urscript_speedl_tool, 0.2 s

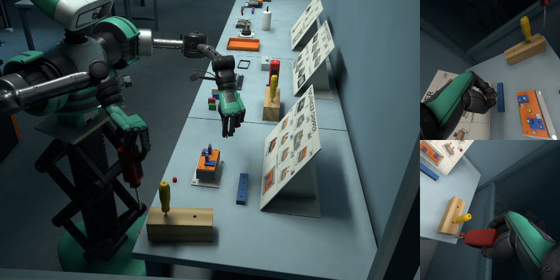R -203 589 816, -14 95 -28, 90 0 -43, 37, tips 13 18 124, 22 70 125, 7 71 126, -10 43 56, -21 37 54. L 57 684 1078, 1 100 -1, -25 1 97, 0, tips 15 -38 124, 25 -53 126, 7 -54 125, -9 -41 61, -21 -39 55. Base. Camera 883, 0 55 83, 100 0 0

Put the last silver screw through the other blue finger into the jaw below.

speedl(in_tool([0.000, 0.000, 0.000, 0.00, 0.00, 0.00]), a=5) # right
rq_move(196) # right
set_thumb([0.000, 0.000, 0.000]) # right
set_index([0.000, 0.000, 0.000]) # right
set_middle([0.000, 0.000, 0.000]) # right
set_ring([0.000, 0.000, 0.000]) # right
set_little([0.000, 0.000, 0.000]) # right
speedl(in_tool([0.065, 0.087, 0.006, 0.01, -0.03, 0.75]), a=5) # left
rq_move(255) # left
set_thumb([0.000, 0.000, 0.000]) # left
set_index([0.000, 0.000, 0.000]) # left
set_middle([0.000, 0.000, 0.000]) # left
set_ring([0.000, 0.000, 0.000]) # left
set_little([0.000, 0.000, 0.000]) # left
set_base([0.000, 0.000, 0.00])
